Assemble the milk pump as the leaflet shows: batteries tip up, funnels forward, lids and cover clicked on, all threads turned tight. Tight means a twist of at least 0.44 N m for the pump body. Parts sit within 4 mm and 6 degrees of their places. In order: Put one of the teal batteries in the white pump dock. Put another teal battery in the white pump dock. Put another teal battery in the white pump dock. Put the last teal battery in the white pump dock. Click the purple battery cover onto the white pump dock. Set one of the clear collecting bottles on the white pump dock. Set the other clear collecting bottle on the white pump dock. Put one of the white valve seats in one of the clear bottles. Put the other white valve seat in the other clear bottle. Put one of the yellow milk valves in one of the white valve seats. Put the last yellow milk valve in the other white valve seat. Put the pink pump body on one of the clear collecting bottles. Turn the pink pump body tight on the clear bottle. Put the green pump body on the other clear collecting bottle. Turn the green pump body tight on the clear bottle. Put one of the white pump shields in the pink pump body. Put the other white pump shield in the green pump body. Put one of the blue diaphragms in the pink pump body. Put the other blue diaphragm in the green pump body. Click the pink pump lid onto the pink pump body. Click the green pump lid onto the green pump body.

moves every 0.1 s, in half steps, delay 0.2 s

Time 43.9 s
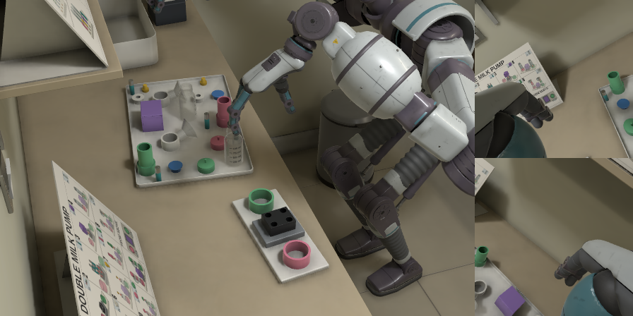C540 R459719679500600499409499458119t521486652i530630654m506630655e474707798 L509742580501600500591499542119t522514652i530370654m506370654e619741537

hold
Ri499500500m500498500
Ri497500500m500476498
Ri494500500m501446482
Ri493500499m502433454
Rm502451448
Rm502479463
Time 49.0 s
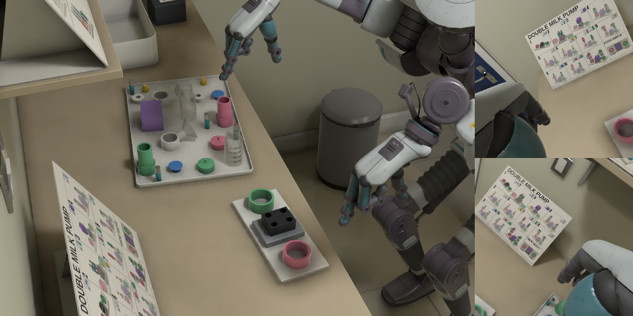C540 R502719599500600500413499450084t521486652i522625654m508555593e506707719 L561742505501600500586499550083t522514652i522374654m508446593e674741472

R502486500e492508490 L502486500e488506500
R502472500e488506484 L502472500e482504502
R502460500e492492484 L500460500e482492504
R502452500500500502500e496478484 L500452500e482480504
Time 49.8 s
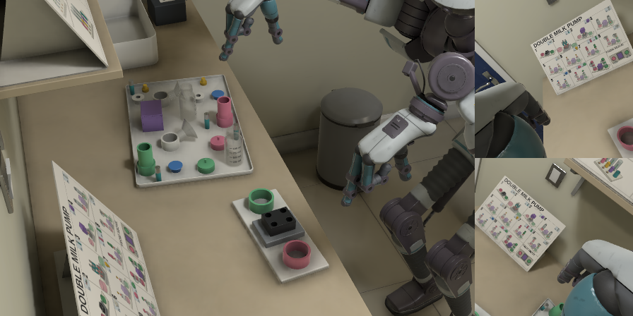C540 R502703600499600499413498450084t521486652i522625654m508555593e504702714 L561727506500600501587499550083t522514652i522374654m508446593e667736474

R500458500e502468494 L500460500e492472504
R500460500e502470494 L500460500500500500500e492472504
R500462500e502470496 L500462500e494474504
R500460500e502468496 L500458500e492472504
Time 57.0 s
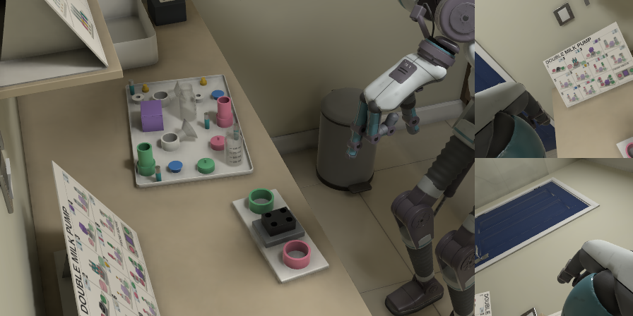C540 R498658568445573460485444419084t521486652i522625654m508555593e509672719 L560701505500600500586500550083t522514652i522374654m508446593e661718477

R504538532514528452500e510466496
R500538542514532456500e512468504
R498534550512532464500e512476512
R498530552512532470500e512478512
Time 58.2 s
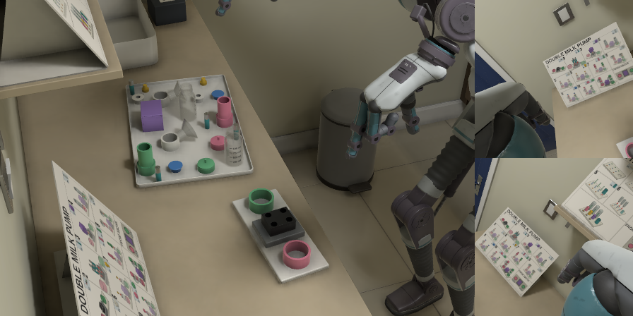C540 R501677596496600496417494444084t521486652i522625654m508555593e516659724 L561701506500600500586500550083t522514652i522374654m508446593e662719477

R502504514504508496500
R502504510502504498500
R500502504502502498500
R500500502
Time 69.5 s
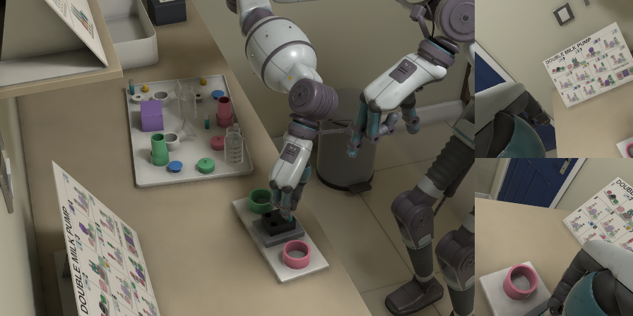C540 R523780544499600498442497419000t522543653i524571655m509556578e501710677 L561701506500600500586500550083t522514652i522374654m508446593e661719477

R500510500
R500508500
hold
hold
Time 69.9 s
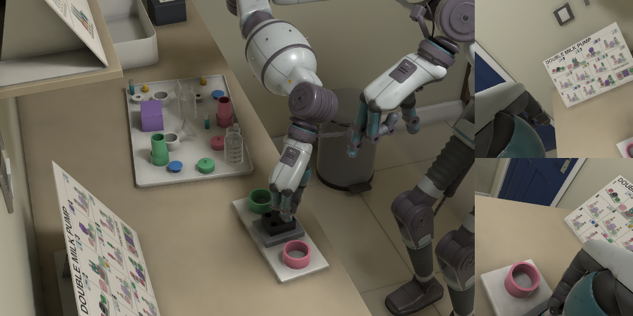C540 R523782544499600498442497419000t522543653i524571655m509556578e501711677 L560701506500600500586500550083t522514652i522374654m508446593e661719477

Rt502509498i501490497
Rt501503499i501497499
Rt500499500i500501500
hold
Ri500501500
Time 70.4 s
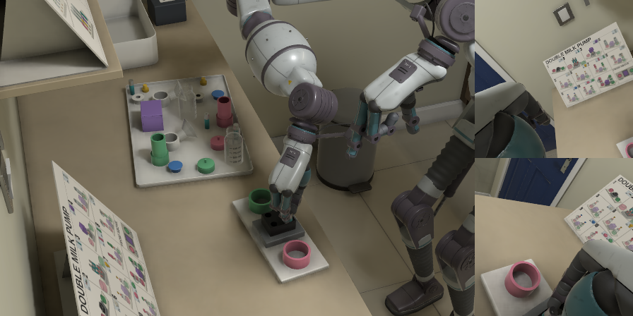C540 R523782544499600498442497419002t521541653i524572655m509556578e501711677 L560701506500600500586500550083t522514652i522374654m508446593e661719477

Rt500499500
Rt500497500i499503500
Rt500495500i499504500
Rm500500502
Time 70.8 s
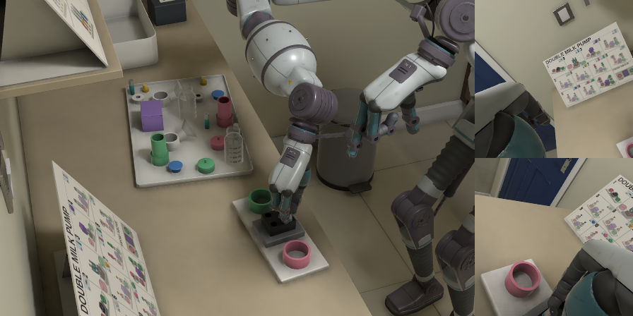C540 R523782544499600498442497419005t521540653i524574655m509556578e501711677 L560701506500600500586500550083t522514652i522374654m508446593e661719477

Rt500499500i499503500m500499506
Rm500499505
Rm500499508
R500496502m500501506
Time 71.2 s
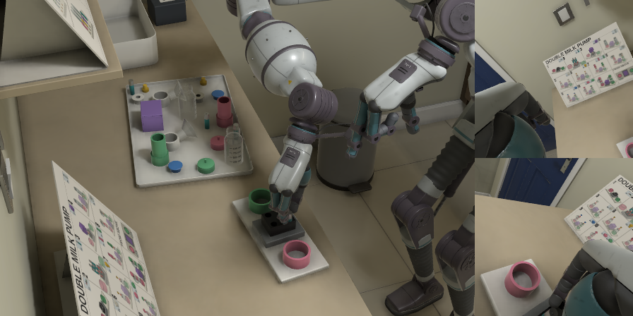C540 R523782544499600498442497419009t521537653i523578655m509555583e501711677 L560701506500600500586500550083t522514652i522374654m508446593e661719477

R498480508500498502500m500501505
R494460520500494500500m500500503e498470524
R482456552500488500500m500500503e496464566
R472462582500482500500e498470602
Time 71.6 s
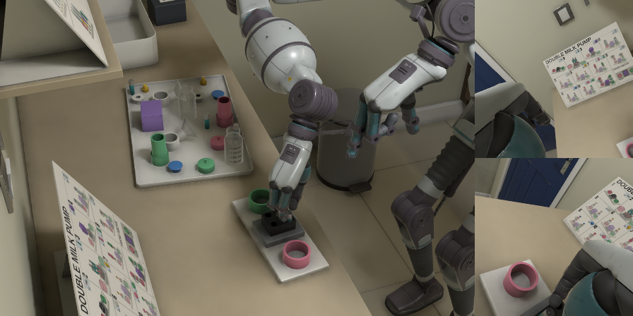C540 R523778546498600498444497417009t521537653i523579655m509555589e501708680 L560701505500600500586499550083t522514652i522374654m508446593e662719477

R468472600500480498500m500500502e504478618
R466476604502478498500e510478624
R464482602502478498500m500499502e516480624
R466484600502478498500e524484618
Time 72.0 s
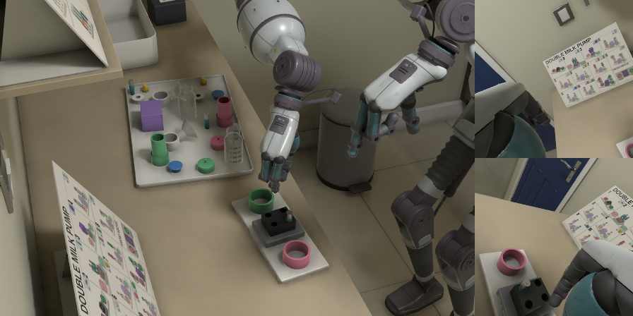C540 R516771566498600498456497410009t521537653i523579655m509555592e502703704 L560701506500600500586500550083t522514652i522374654m508446593e662719477

R466484602502478498500e530486616
R464480602502476498500e536486614
R466488604502476496500e540496608
R464478600502478498500e542492598
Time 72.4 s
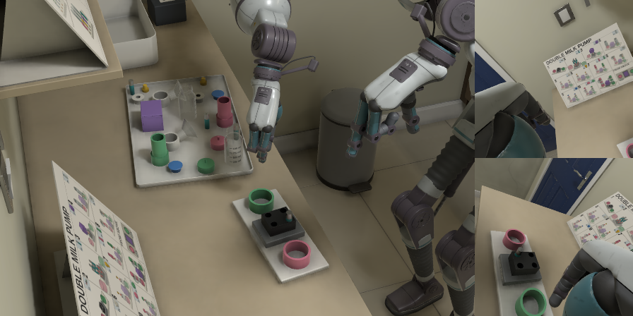C540 R509768588498600498472498404009t521537653i523579655m509554593e508700729 L561702505501600500586499550083t522514652i522374654m508446593e662719477

R466488602502478498500e544502590
R464482600502478498500e548502588
R464482602502478498500e548504578
R464484602502478498500e546504568
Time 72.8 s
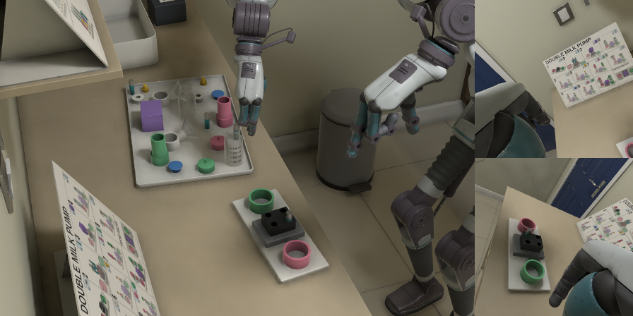C540 R501764610499600499488499401009t521537653i523579655m509554593e518700750 L560701505501600500586499550083t522514652i522374654m508446593e661719477

R468494600504478496500e544512564
R466490588502480498500e540506552
R476510566502484498500
R486522540502490498500
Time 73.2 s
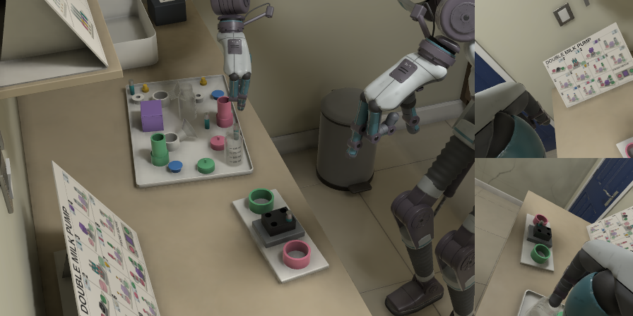C540 R494761631499600499504499400009t521537653i523579655m509554593e528701764 L560701506500600500586500550083t522514652i522374654m508446593e662719477

R494522520
hold
hold
hold
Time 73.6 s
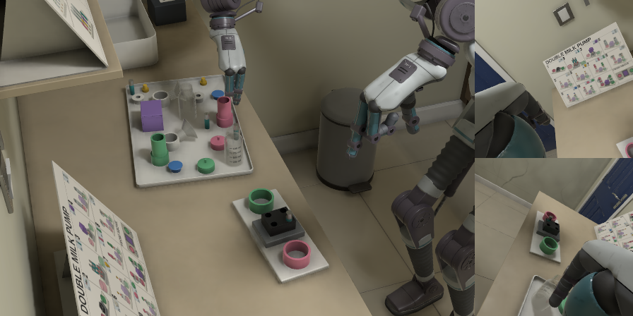C540 R492765637500600500508500400009t521537653i523579655m509554593e531703766 L560701505500600500586500550083t522514652i522374654m508446593e662718477

R500520500t500499500i500501499
R498542500t500497500i500503499
R498562502
R498574502
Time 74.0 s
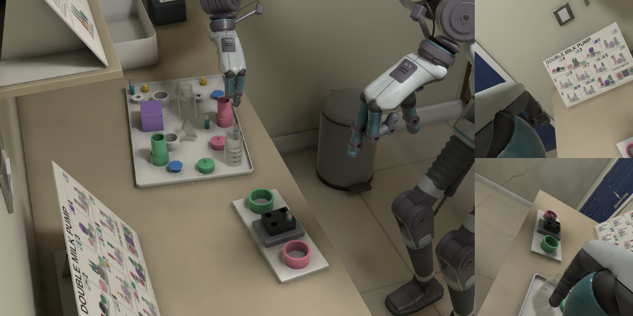C540 R492769637500600500508500400010t521536653i523579654m509554593e530704766 L561701506500600500586500550083t522514652i522374654m508446593e662718477

R498580502e494512494
R500576500
R500554500
R500532500
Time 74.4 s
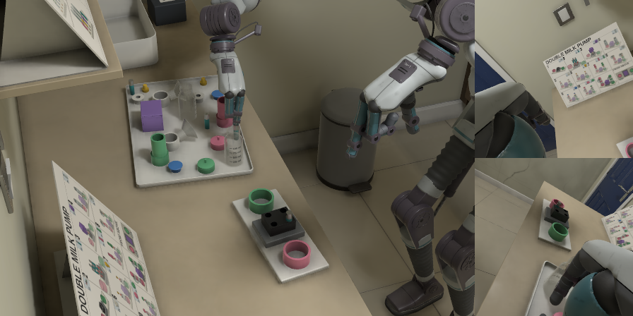C540 R491785637500600500508500400013t521534653i523581654m509554593e529707764 L560701506501600500586499550083t522514652i522374654m508446593e661719477

R500514500
hold
hold
Rt500502500
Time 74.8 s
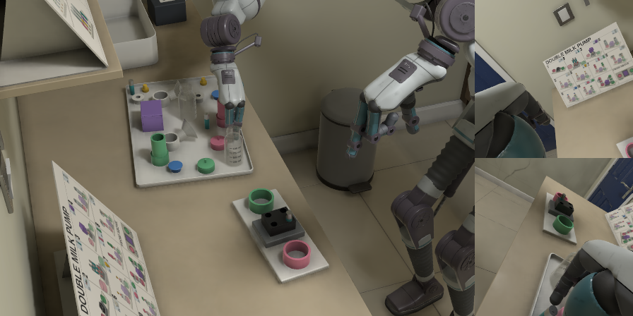C540 R491790637500600500508500400013t521534653i523581654m509554593e528708764 L561701506500600500586500550083t522514652i522374654m508446593e661719477

Rt500505500i500497500
hold
Rt500504500
Rt500504500i500497500
hold
Rt500504500i500497500
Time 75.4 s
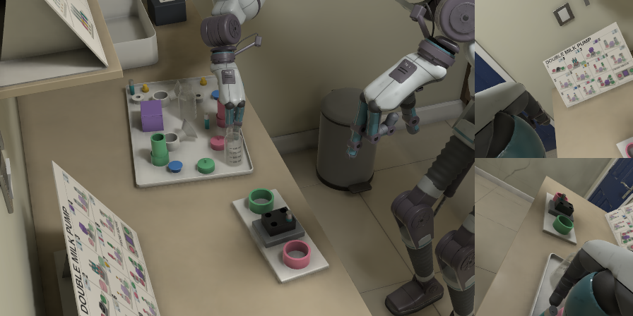C540 R491790637500600500508500400007t521539653i523579654m509554593e528708764 L560701506500600500586500550083t522514652i522374654m508446593e661719477

Rt500504500i500497500
Ri500497500
Rt500500501i500499500
Rt500503499i500497499m500500499
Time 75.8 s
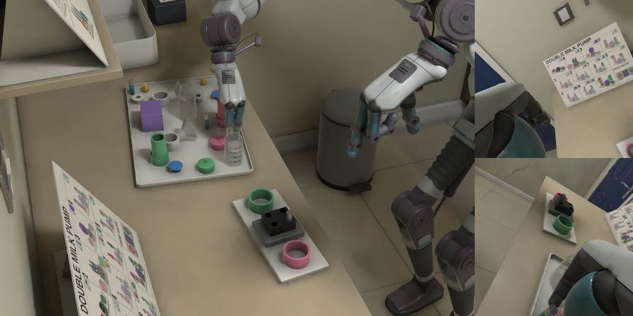C540 R491790637500600500508500400001t521544653i524576655m509554593e528708764 L560701506500600500586500550083t522514652i522374654m508446593e661719477

Rt501508497i501493498m500499496
R500496500t502512496i502490497
R500474500m500500496
R500448500t501511497i502489497m500500496
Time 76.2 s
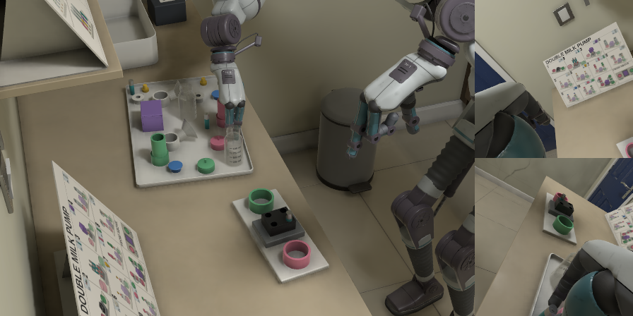C540 R491790637500600500508500400000t521545653i524574654m509554591e528708764 L560701506500600500586500550083t522514652i522374654m508446593e661719477

R500418498i501488496m500500496
R502400494t501511496m500500496e506474508
R504396478t502512496i502487496m500500496e492468490
R510408456500498500500i502488496m500500496
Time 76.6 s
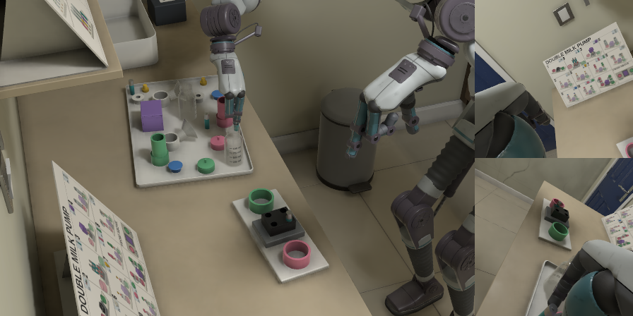C540 R491776637500600500508500400000t521545653i524574654m509554586e530705766 L560701506501600500586499550083t522514652i522374654m508446593e661718477

R516434428502496500500m500500496
R520456406500494500500
R522484396500494500500m500501498
R524502394500494500500e448490416
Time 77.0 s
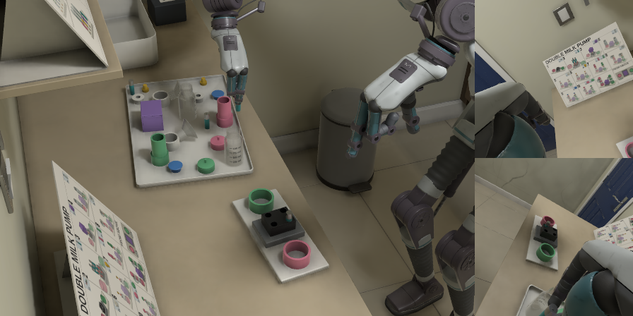C540 R494758625500600500510500401000t521546653i524574654m509554581e522700756 L561701506500600500586500550083t522514652i522374654m508446593e661719477

R526510394500494500500m500502498e450490408
R526514396e456492410
R526518396498496500500e460496406
R524518394498494500500e464498406
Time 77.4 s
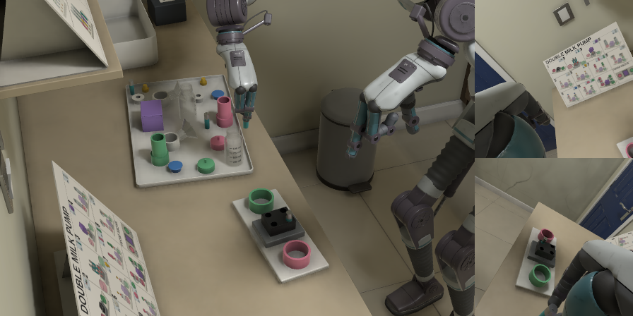C540 R500759602500600501515501401000t521546653i524574654m509556579e511698736 L560701506501600500586499550083t522514652i522374654m508446593e661719477

R524518394498494500500e468500402
R524516394498494502500e472504396
R524516396498494502500e478504398
R524516396498496500500e484504398
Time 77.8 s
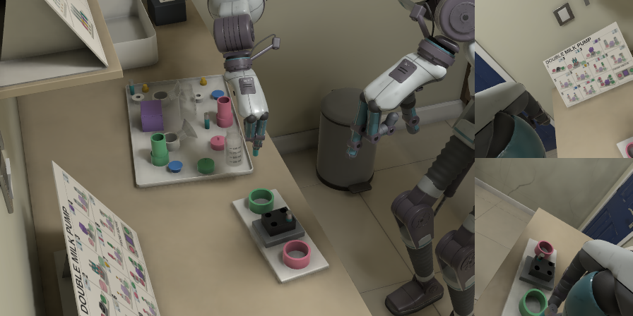C540 R505762579501600500519500402000t521546653i524574654m509556578e504698714 L560701506501600500586499550083t522514652i522374654m508446593e661719477

R524516394498496500500e488504396
R524522398500494502500e492512396
R522526406500494502500e496518404
R516522418e502512420
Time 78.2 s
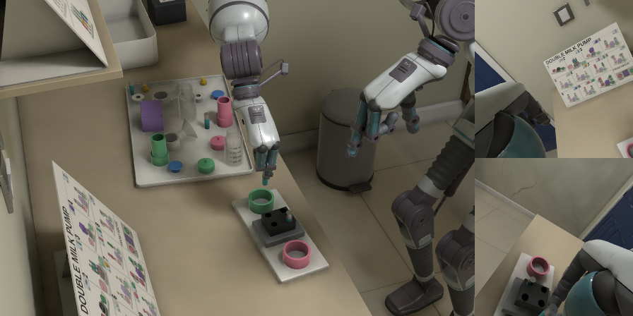C540 R511766556501600501523500403000t521546653i524574654m509556578e501699691 L561701506501600500586499550083t522514652i522374654m508446593e661719477

R512530448498498500500e502516448
R504528474e502514474
R502526494
hold
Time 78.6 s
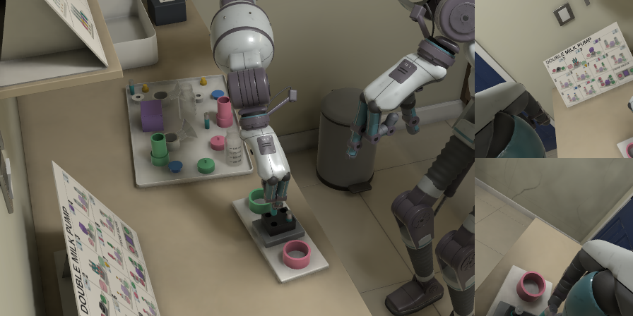C540 R514772541501600501525501403000t521546653i524574654m509556578e501703677 L561701505501600500586499550083t522514652i522374654m508446593e661719477

hold
hold
R500500500
R498504502496500498500
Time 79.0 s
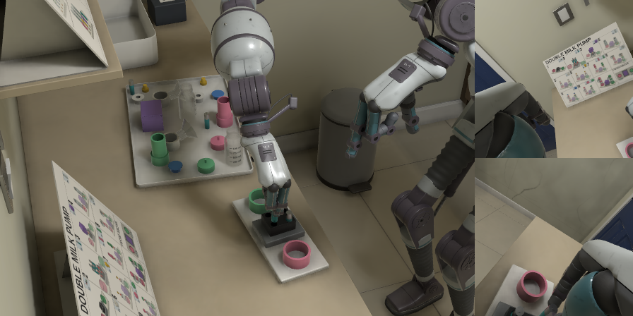C540 R514773541500600500525500403000t521546653i524574654m509556578e501703677 L560701506501600500586499550083t522514652i522374654m508446593e662718477

R496506504494500496500
R494506504494500496500
R496506502494500496500
R500508502
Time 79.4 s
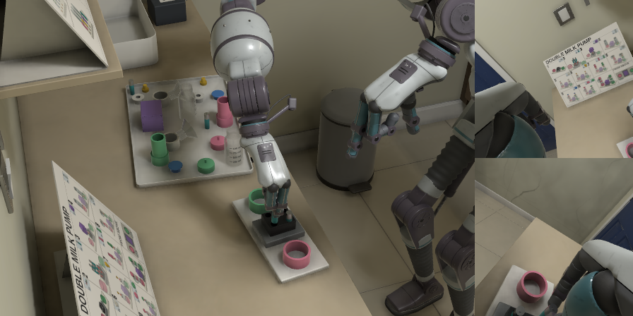C540 R514774541502600497525497403000t521546653i524574654m509556578e501705680 L561701505500600500586500550083t522514652i522374654m508446593e662718477

R500510500
R500510500
R500510500
R500510500
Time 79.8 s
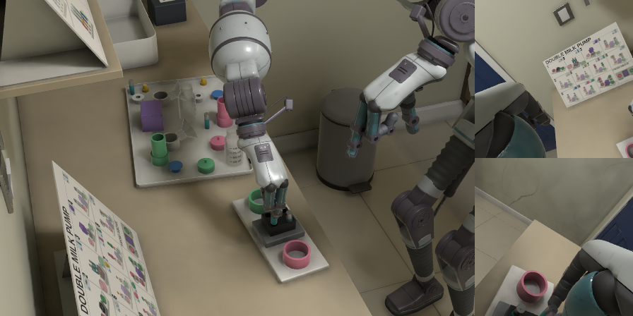C540 R514776541503600495525495403000t521546653i524574654m509556578e501708681 L561701506500600500586500550083t522514652i522374654m508446593e662718477

R500510500
R500510500
R500510500
R502510500
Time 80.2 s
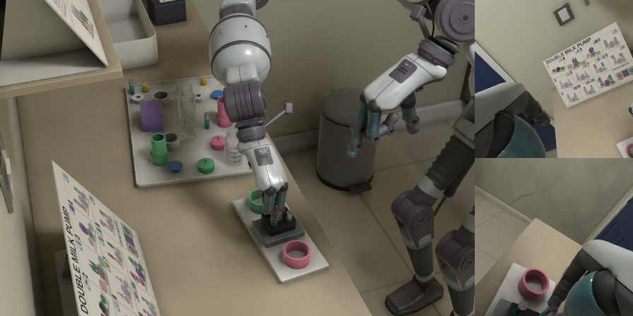C540 R514778541503600495525495403000t521546653i524574654m509556578e501709680 L560701506500600500586500550083t522514652i522374654m508446593e662718477

R502510500
R500510500
R500510500
R500510500
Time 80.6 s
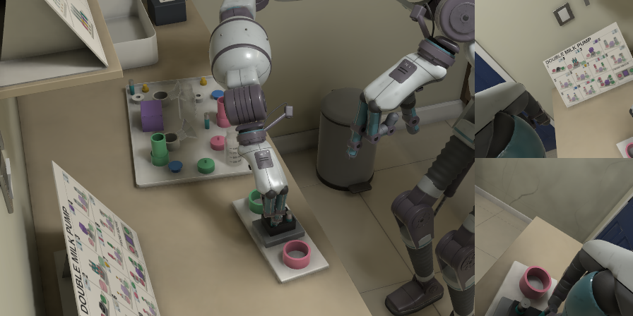C540 R514781541503600495525495403000t521546653i524574654m509556578e501710680 L560701506500600500586500550083t522514652i522374654m508446593e662718477

R500508500
R500506500
hold
hold
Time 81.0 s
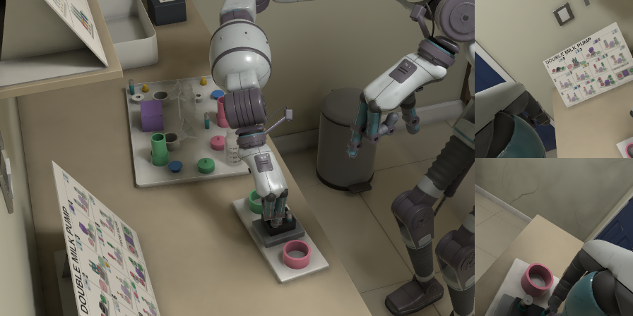C540 R514782541503600495525495403000t521546653i524574654m509556578e501711680 L560701506500600500586500550083t522514652i522374654m508446593e662718477

hold
Rt502506498i501494498
Rt500499500i500499500
Ri500501500
hold
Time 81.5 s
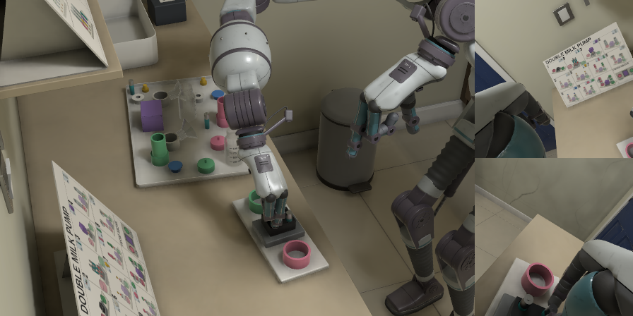C540 R514783541503600495525495403000t522545653i524574654m509556578e501711680 L560701506500600500586500550083t522514652i522374654m508446593e662718477

Rt500500499i500501500
Rt500499500i500501500
Rt500497500i500503500
hold
